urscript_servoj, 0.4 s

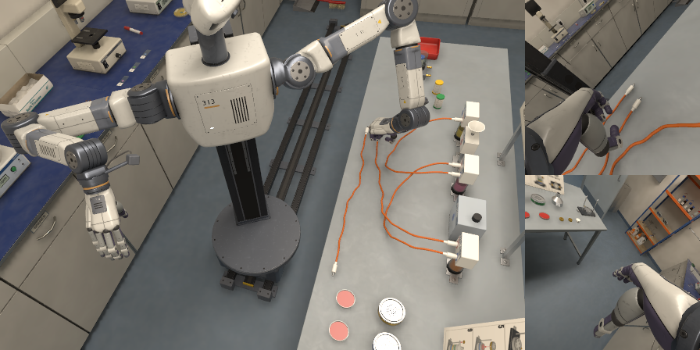R joints 107 88 -89 136 -104 78 -131, 421 -327 1116, 0 0 -100, 100 0 0, 96, tips 15 -12 123, 21 106 124, 4 106 125, -13 107 122, -28 104 102. L joints 38 112 -89 113 -72 72 29, 98 532 872, -5 9 -99, 80 60 1, 13, tips 17 -28 106, 18 -67 108, 6 -43 74, -10 -40 66, -22 -39 60. Torso joints 728. Base. Camera 973 8 1928, -62 5 -78, 20 98 -10
servoj([1.8713, 1.5429, -1.5477, 2.3715, -1.8107, 1.3556, -2.2876]) # right
rq_move(0) # right
set_thumb([0.015, -0.012, 0.123]) # right
set_index([0.021, 0.106, 0.124]) # right
set_middle([0.004, 0.106, 0.125]) # right
set_ring([-0.013, 0.107, 0.122]) # right
set_little([-0.028, 0.104, 0.102]) # right
servoj([0.6643, 1.9604, -1.5616, 1.9669, -1.2648, 1.2647, 0.5009]) # left
rq_move(222) # left
set_thumb([0.017, -0.028, 0.106]) # left
set_index([0.018, -0.067, 0.108]) # left
set_middle([0.006, -0.043, 0.074]) # left
set_ring([-0.010, -0.040, 0.066]) # left
set_little([-0.022, -0.039, 0.060]) # left
set_torso([0.728])
set_base([0.000, 0.000, 0.0000])

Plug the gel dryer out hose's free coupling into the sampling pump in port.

servoj([1.8717, 1.5411, -1.5473, 2.3693, -1.8099, 1.3566, -2.2884]) # right
servoj([0.6534, 1.9633, -1.7302, 1.9541, -1.2836, 1.1136, 0.4449]) # left
rq_move(221) # left
set_thumb([0.017, -0.027, 0.106]) # left
set_middle([0.006, -0.044, 0.073]) # left
set_little([-0.021, -0.039, 0.060]) # left
set_base([0.000, 0.000, 0.0003])
